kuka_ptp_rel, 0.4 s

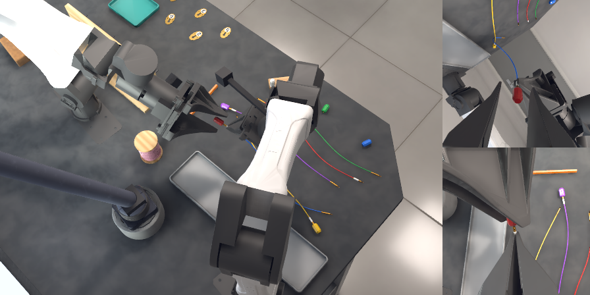R joints 33 -3 113 63 58 103, 232 -36 148, -21 50 -84, 92 38 0, 2. L joints 68 -30 147 -3 90 -49, 220 -6 149, 35 -85 -40, 72 -3 69, 36. Camera -44 -473 1073, 22 40 -89, 77 -64 -9

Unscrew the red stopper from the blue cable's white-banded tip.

R: GRIP(0.0)
L: PTP_REL {A1 3.10, A2 -1.34, A3 8.16, A4 -6.69, A5 3.15, A6 -50.03}
L: GRIP(29.8)
